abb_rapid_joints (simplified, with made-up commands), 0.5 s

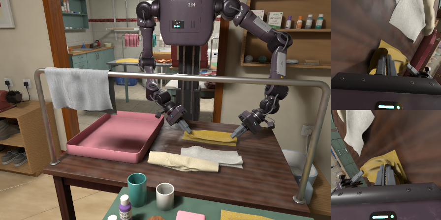R joints -8 4 -23 82 -36 -28 83, 393 73 30, 30 68 -67, -36 -56 -74, 2. L joints 7 60 -46 77 -33 25 113, 401 287 31, 30 -68 -67, 36 -56 74, 2. Torso joints 890. Base. Camera 1380 200 510, -91 -22 -35, -24 97 0
T_ROB_R: MoveAbsJ [-7.9,3.9,-22.8,81.6,-36.0,-27.9,83.2], v10, fine, tool0;
T_ROB_R: g_MoveTo 2.0;
T_ROB_L: MoveAbsJ [6.8,59.7,-46.3,76.6,-33.0,25.1,113.0], v10, fine, tool0;
T_ROB_L: g_MoveTo 2.3;
Set_torso [890.2];
Set_base [0.0,0.0,0.0];

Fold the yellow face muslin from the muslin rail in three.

T_ROB_R: MoveAbsJ [-8.0,3.7,-22.5,81.3,-35.3,-27.8,83.3], v10, fine, tool0;
T_ROB_R: g_MoveTo 0.0;
T_ROB_L: MoveAbsJ [6.7,59.6,-46.0,76.5,-33.0,24.4,114.0], v10, fine, tool0;
T_ROB_L: g_MoveTo 5.1;
Set_base [0.2,0.0,0.0];
